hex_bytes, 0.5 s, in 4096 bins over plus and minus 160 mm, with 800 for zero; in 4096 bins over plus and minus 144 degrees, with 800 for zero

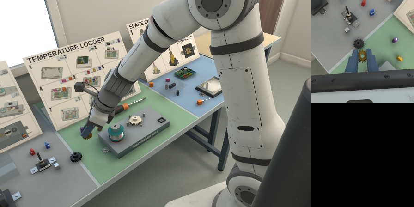R -234 530 554, -57 82 -3, -5 0 100, 17. Camera 644, -1 60 80, 100 1 0

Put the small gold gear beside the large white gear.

415C2E5807C77FF855FFF
